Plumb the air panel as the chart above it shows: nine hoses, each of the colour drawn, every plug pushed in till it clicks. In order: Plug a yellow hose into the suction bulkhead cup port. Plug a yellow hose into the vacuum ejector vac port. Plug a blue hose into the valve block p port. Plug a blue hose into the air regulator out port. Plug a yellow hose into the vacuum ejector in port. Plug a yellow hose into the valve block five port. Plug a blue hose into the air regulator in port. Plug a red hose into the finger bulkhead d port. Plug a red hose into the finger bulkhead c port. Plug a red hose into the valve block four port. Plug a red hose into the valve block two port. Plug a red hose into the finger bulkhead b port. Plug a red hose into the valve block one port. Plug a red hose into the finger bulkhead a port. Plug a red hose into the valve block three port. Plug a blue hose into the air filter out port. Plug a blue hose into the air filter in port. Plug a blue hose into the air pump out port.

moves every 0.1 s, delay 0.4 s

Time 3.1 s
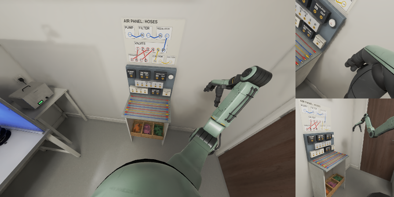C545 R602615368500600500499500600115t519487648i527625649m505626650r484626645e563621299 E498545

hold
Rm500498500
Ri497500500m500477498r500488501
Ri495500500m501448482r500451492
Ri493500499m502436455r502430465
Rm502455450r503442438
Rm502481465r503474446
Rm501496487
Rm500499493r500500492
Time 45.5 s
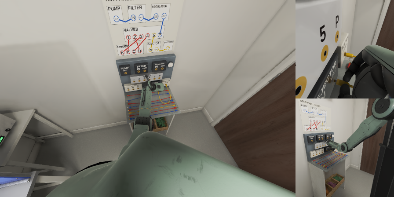C551 R525689431493586550599500514000t522543628i525567630m508554576r486551568e492637309 E435552

R496496508
R497498507
R497497506
R497497507
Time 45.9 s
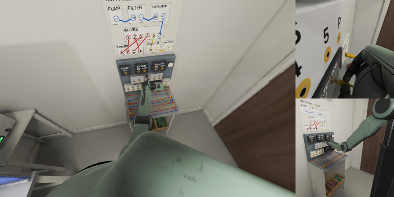C551 R524689433493586550599500513000t521543628i525567631m508554576r486552568e492635311 E435552

hold
R497497507
hold
R496497508
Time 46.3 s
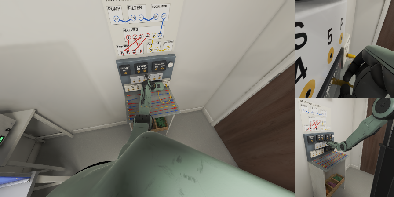C551 R524689434494586550599500513000t521543628i525567631m508554576r486552568e492634312 E435552

hold
R497497507t505522487i505477484
hold
hold
R499499501500500500500t503512494i503487493
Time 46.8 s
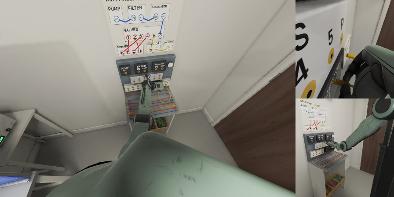C551 R524689434494586550599500513000t520544628i525567631m508554576r486552568e492634312 E435552

R498498501t501500500i500499500
Rt499499500i499500500
R497497502i498501500
R498494498t500499500
R500488495t500498500i499501499
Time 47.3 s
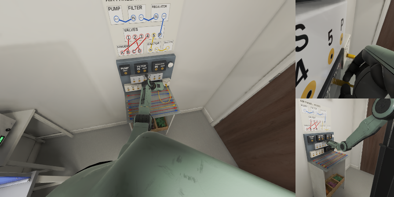C551 R524689433494586550599500513000t521543628i527567632m508554576r486552568e492635311 E435552

R502485490t500495500i499505499m500500501r500500501
R503484487t501495500i499507499m500499506r500498505
R502490491t501498500i499505499m500500507r500497508
Rm500500507r500497508
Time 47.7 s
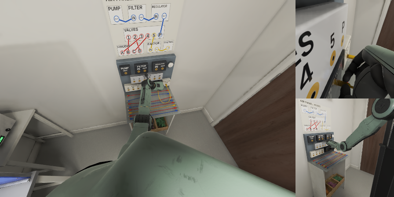C551 R524686433494586550599500513000t520542628i525569632m508554576r486552568e492636310 E435552

Rt501500501m500500507r500499506
Ri500499500m500499506r500500504
R499499497500499500500t501498500i500501500m500500503r500500502
R497496487499493499500t501497500i500502500m500500502
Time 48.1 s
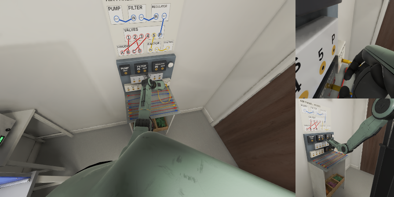C551 R525681429493586550599500513007t521538628i524575630m508553582r486549574e492639307 E435552

R495493476498487499500t500498500
R493491471498485499500
R486492471497480499500
R475494472497473500500
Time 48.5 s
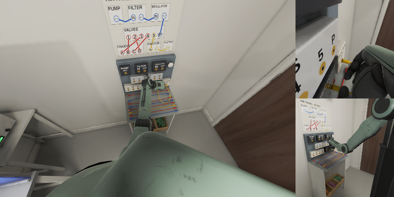C551 R524681428493586550599500515008t522537629i524576630m508553588r486549579e492641304 E435552

R465496477498468500500
R458498483499465500500
R452500489499464500500
R448501494500463501500
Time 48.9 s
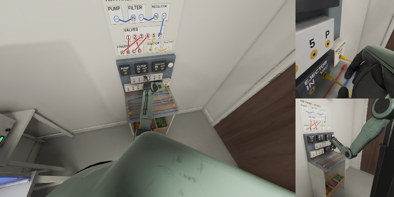C551 R518677416482588543591499541010t522536629i524577630m508553590r486549579e493651290 E435552

R448504496500463501500
R450507497500465501500
R452513498500467501500
R455520500500469501500
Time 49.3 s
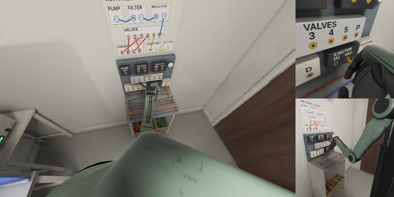C551 R498677408464590527558499581010t522535629i524577630m508553590r486548579e493654285 E435552

R461529502500474502500
R469536504500479502500
R477533503500485501500
R488518501500492500500
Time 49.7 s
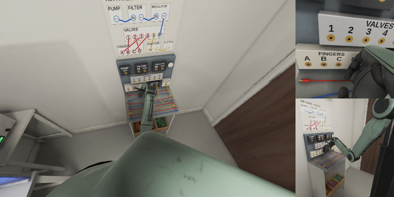C551 R477682406456590505510499599010t522536629i524577630m508553590r486548579e493651291 E435552

R496505500500498500500
hold
hold
hold
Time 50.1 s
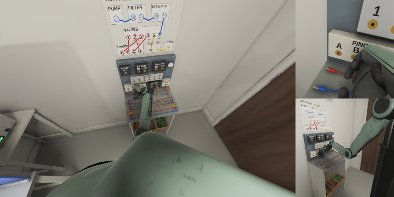C551 R464695407455589492482500598010t522536629i524577630m508553590r486548579e492647297 E435552

hold
R500500501
R499500501
hold
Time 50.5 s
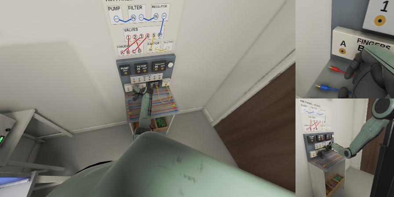C551 R464695407455589492481500598010t522536629i524577630m508553590r486548579e492647297 E435552

hold
hold
R493509498500495500500
R485518497500491500500
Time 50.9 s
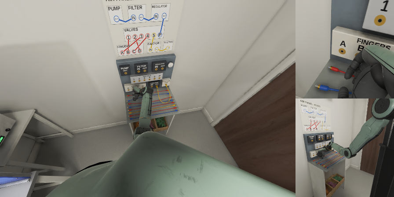C551 R464696407455589492481500598010t522536629i524577630m508553590r486548579e492647297 E435552

R483520498500491500500
R486518498500492500500
R490514498
R493510498
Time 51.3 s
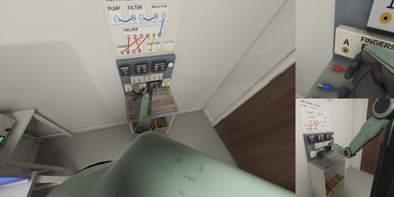C551 R461700407456589489475500597010t522536629i524577630m508553590r486548579e491645299 E435552

R493506497
R492503497
R493502497
R495504498
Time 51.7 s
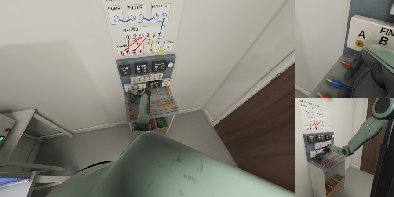C551 R456706406457589485468500595010t522535629i524577630m508553590r486548579e490643302 E435552

R497504498t500499500
hold
hold
hold
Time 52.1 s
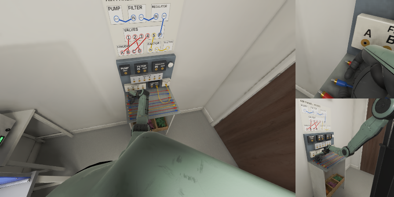C551 R453707405457589485468500595010t522536628i524577630m508553590r486548579e489644301 E435552

R499503499t500499502
hold
Rt500498502
Rt500500501i500499500
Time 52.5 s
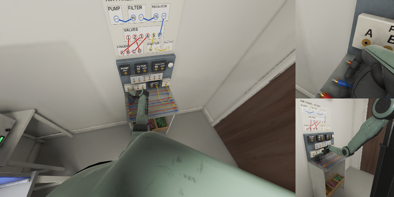C551 R453707405457589485468500595010t522536628i524577630m508553590r486548579e489644301 E435552

Rt500504500i500495500
hold
Ri501495500
Ri500495500
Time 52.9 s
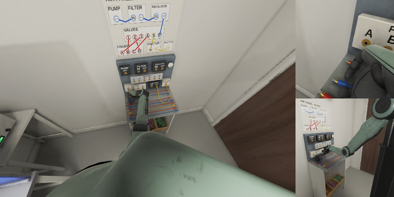C551 R453707405457589485468500595010t522536628i524577630m508553590r486548579e489644301 E435552

Rt499502500i500495500
Ri500495500
Rt499503500i500495500
Rt499500500i500499500
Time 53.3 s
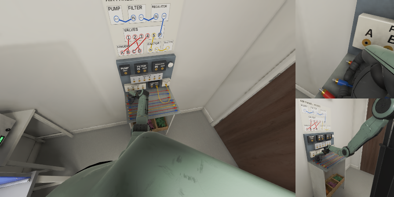C551 R453707405457589485468500595004t523539628i524571630m508553590r486548579e489644301 E435552

Rt500506498i501494497m500500498r500500499
Rt501513495i503489493m500499496r500500496
Rt501517493i503485491
Rt501516493m500500496r500500496
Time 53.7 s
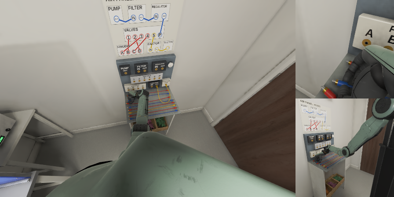C551 R453707405457589485468500595001t523540628i525567631m508553590r486548579e488644301 E435552

Ri501485491m500500496r500500497
R500503500t501516492m500500496r500500497
R505503502m500500496r500501497
R511502504m500500496r500501497
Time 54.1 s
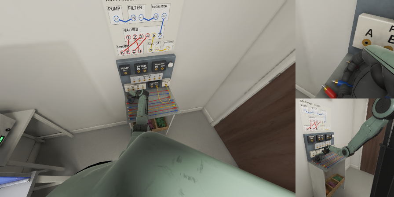C551 R453707405457589485468500595000t523541628i526566630m508552585r486549575e488644301 E435552

R511500502
R507496499m500501497r500501497
R504489495
R502483493t502515493i503486492m500501498r500501498
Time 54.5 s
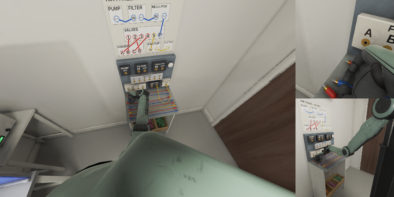C551 R455707406457589485468500595000t523542628i525566630m508552580r486549571e490643302 E435552

R502478490t501513494i502488493m500501498r500502499
R502477490500499500500t502514493i503487492
R501485494t502516492i503485491
Ri503484491
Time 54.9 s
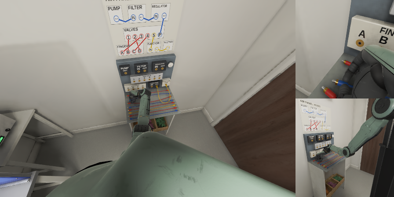C551 R457703404457589486468500595000t522542628i525566631m508553577r486551568e490645299 E435552

Rt502515493i503486492
Rt501510495i501490494r500500499
Rt501508497i501492496
hold
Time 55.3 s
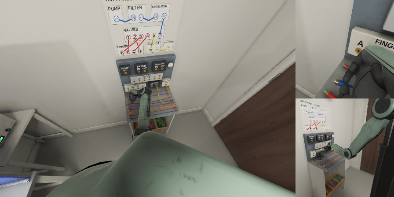C551 R458696401457589486468500595000t523542628i525566631m508554575r486552567e490648296 E435552

hold
R500499500t501508496
hold
hold
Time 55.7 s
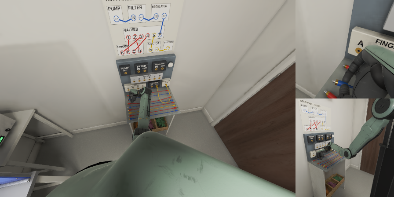C551 R458696401457589485467500595000t522541629i525565631m508554575r486552567e490648296 E435552

hold
hold
R507475497499502505500
R514450495497505509500
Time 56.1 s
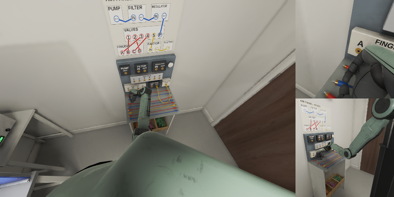C551 R458696401457589485467500595000t522541629i525565631m508554575r486552567e490648296 E435552

R517440494497505511500t501510495i502491494r500500501
R517441493496505512500t501511494i502489493
R517441494496505512500t501513494i502488493
R516441495496504512500t502515493i503487492
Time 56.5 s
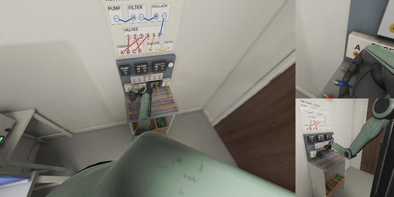C551 R460685400451586486471499596000t522541629i525565631m508554575r486552567e493648295 E435552

R517441495497504512500t502516492i503485491
R518442495497505512500t502517491i503485490
R519442495498507511500
R520441496499508510500i503484490
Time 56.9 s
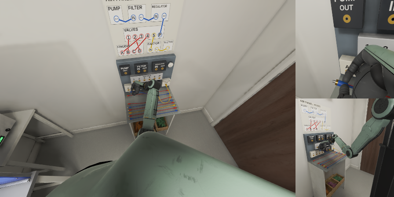C551 R467659397436575487479499598000t522542629i525565631m508554575r486552567e498647296 E435552

R522443497500508510500
R524444498501509509500
R524444498501510509500
R524446497502511509500
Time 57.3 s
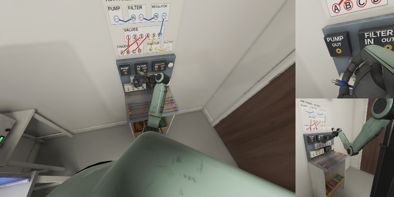C551 R474633396423564493490498599000t522542629i526566631m508554575r486552567e504644298 E435552

R523451497502513507500
R522457497502516506500
R520466495503521504500
R518476493503525502500
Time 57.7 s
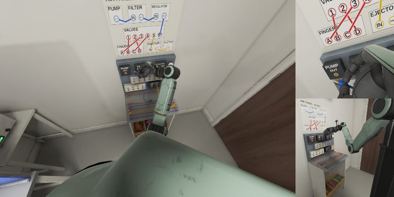C551 R485608395415553507506496600000t522542629i525565631m508554575r486552567e511640301 E435552

R515485493503527500500
R512492493503527499500
R510496494503526498500
R509497495503525498500
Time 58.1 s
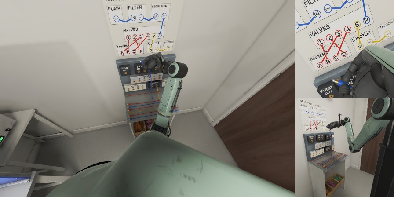C551 R494593394419547535537493593000t522542629i525565631m508554575r486552567e512641299 E435552

R509498495502525498500
R509499494502525498500
R509499494502524497500
R510500494501524497500
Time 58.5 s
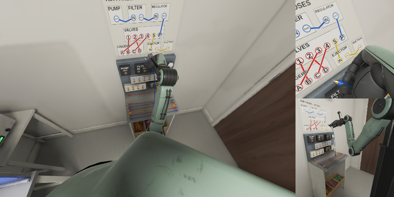C551 R501589393440546566569488571000t522542629i525565631m508554575r486552567e504647294 E435552

R514501490501524497500
R518503486502525496500
R522504481502523495500
R525506477501520495500
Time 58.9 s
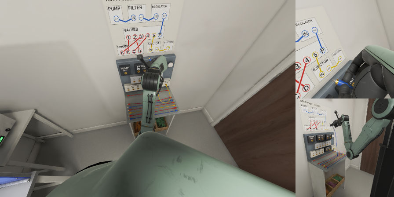C551 R507588391469545584590484541000t522542629i525565631m508554575r486552567e494650293 E435552

R528508475500518495500
R529510474500517495500
R526514476500515496500
R522520479500512496500
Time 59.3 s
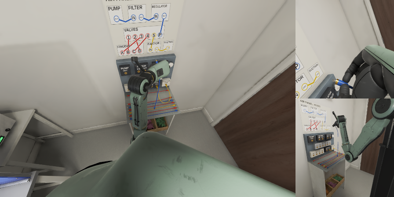C551 R518589383501543590597478509000t522542629i525566631m508554575r486552567e487653288 E435552

R516526484499509497500
R511532487499507499500t502515492i503485490
R507537492499504500500t502514493i503487492
R503541496t502509495i502491494r500500499
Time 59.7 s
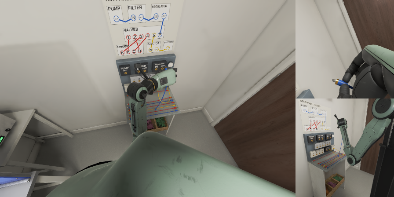C551 R530595372523541588595473488000t522542629i525566631m508554575r486552567e487658279 E435552

R501542502497499502500t502507496i502492495
R501542509494496504500
R501541520492492506500t501509496i501491495
R501539530490489507500t502511495i501490494r500500501
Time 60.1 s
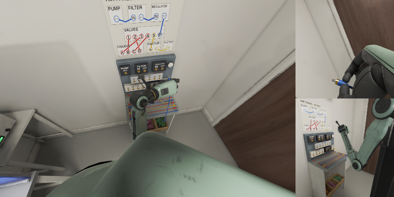C551 R533611368529542586594472482000t522542629i525565631m508554575r486552567e487663264 E435552

R501537539488488507500t502513494i502488493
R500535545487488508500t502515493i502487492
R500535549486491508500t502516491i500485490
R500534550486494506500t503518490
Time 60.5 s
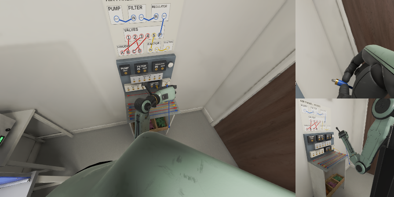C551 R533630376516553583598478495000t523542629i525565631m508554575r486552567e489664261 E435552

R499531549487496505500
R498528547488499504500t504517491
R498526544489500503500
R497524542490500502500
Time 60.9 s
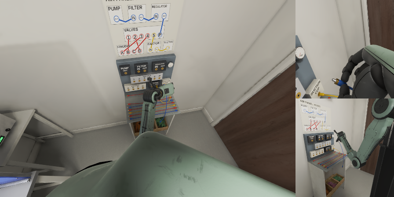C551 R533646397498569572599490512000t522542629i525565631m508554575r486552568e493658277 E435552

R497520539491500502500
R496515535493500501500
R496509524496500501500
R497502511
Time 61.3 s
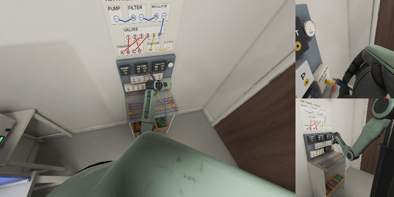C551 R532659416494580559599498514000t522542629i525565631m508554575r486552568e495648295 E435552

R498498502
Rt503515492i503487492
Rt502511494i502491494r500500499
Rt502508496i502493496
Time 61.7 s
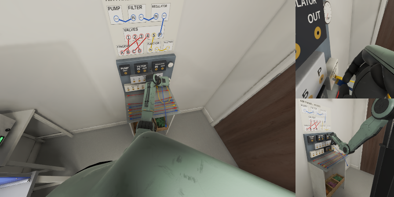C551 R531665426492584553599501513000t523542629i525565631m508554575r486552568e495640304 E435552

hold
hold
R499503505500496499500
R498505510500492499500
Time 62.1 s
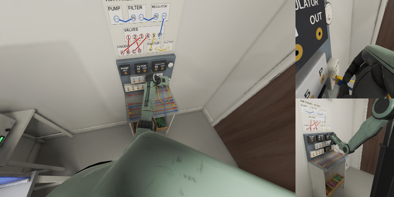C551 R531664426492584554599501513000t523542629i525565632m508554575r486552567e495640305 E435552

R498504512500494499500t501509496i500492495r500500501
R498501511t502510495i501490494
R498499508t502508496i501493495
R498498505
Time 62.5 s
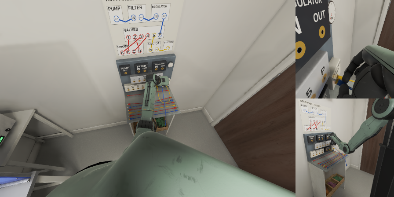C551 R531665428490584553598500519000t523542629i526565632m508554575r486552567e496640305 E435552

R499496503
R500494502i501492495
R499492502t502510495i502490494
R499492502t502512494i502488493
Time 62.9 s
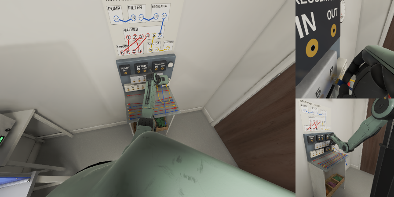C551 R530666432489584553598499521000t523542629i525566631m508554575r486552568e496637308 E435552

Rt502513493i503487492
R499497501t502515493i503485491
Rt503516492i504484490
hold
